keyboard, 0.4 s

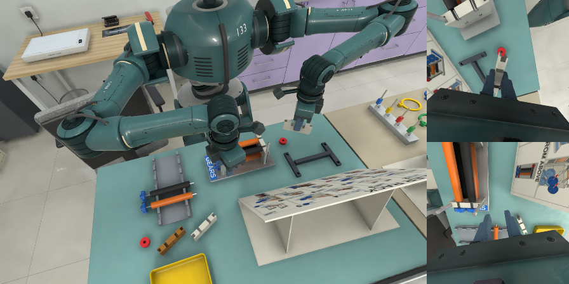R -2 513 299, 0 100 0, 50 0 -87, 30. L 242 544 466, 1 100 0, 35 0 94, 14. Base. Camera 661, -6 80 60, 100 7 0

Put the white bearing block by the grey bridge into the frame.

R> a43 f48 s78 q9 L> a74 r52 s31 e34 x6
